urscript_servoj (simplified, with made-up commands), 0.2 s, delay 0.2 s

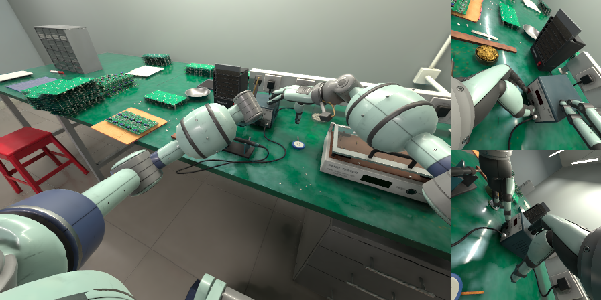R joints 83 5 -67 42 101 -44 -62, 763 72 73, 44 26 -86, 17 92 36, 96, tips 15 -12 123, 19 111 122, 3 108 125, -13 107 122. L joints 58 25 -48 95 12 -92 145, 714 170 52, 76 -37 -53, -21 -92 34, 23, tips 15 -21 124, 15 -74 126, 6 -43 74, -10 -40 66. Torso joints 91. Camera 123 33 379, 72 31 -62, 39 -92 -1
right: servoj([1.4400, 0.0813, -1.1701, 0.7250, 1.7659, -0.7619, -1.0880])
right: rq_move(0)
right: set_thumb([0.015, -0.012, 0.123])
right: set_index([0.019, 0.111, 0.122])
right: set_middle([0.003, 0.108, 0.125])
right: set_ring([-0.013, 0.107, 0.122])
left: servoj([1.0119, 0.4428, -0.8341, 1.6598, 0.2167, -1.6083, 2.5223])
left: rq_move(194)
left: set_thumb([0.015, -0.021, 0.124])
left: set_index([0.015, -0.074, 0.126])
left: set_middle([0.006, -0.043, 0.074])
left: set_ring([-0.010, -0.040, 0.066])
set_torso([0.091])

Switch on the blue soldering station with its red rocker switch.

right: servoj([1.4385, 0.0811, -1.1825, 0.7303, 1.7560, -0.7709, -1.0787])
right: rq_move(14)
right: set_index([0.024, 0.099, 0.126])
right: set_middle([0.005, 0.105, 0.126])
left: servoj([1.0288, 0.4202, -0.8344, 1.6169, 0.2136, -1.5941, 2.5121])
left: rq_move(195)
left: set_index([0.015, -0.073, 0.126])
